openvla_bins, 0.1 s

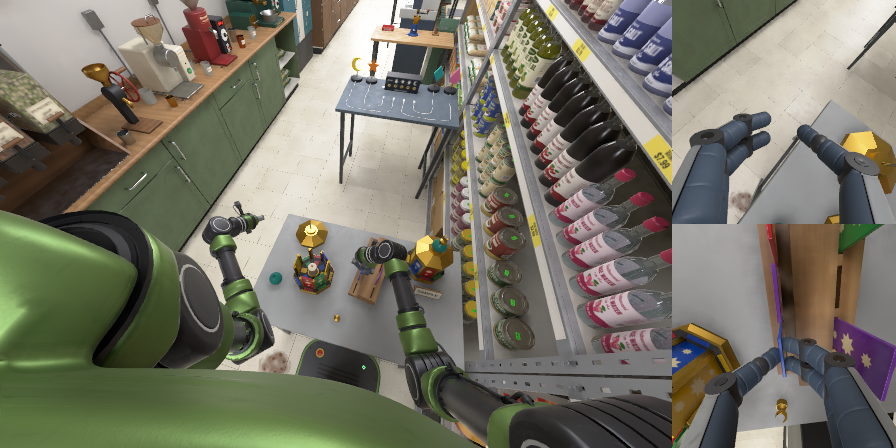R 112 187 938, -3 53 85, 91 36 -19, 0, tips 0 -10 146, 12 6 147, -12 7 147. L -361 -13 954, -20 -7 98, 94 -30 17, 27, tips 0 23 146, 12 -22 147, -12 -21 147. Base. Camera 1006, 0 -54 -84

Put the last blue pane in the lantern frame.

128 126 126 128 128 128 0 128 134 121 128 122 123 128 122 123 128 128 128 128 128 128 56 128 128 128 128 128 128 128 128 128 128 128 128
